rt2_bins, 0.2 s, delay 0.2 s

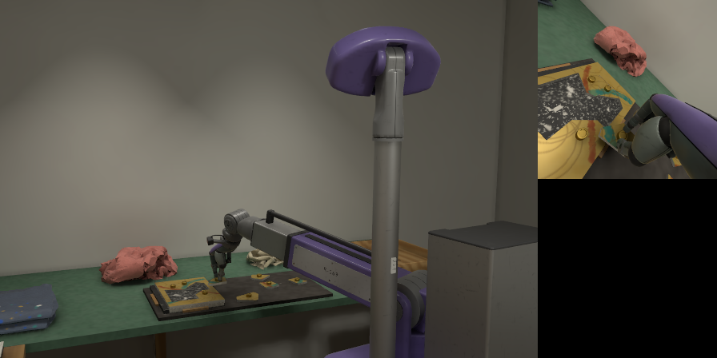R 724 199 77, 0 0 -100, 100 3 0, 0, tips 15 37 122, 15 65 122, 7 33 71, -8 29 64, -17 31 57. Base. Camera -836 872 601, 87 -48 -12, -48 -88 0

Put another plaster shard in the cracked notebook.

0 126 139 128 128 128 99 255 128 128 128 128 128 128 128 128 128 128 128 128 128 128 128 128 128 128
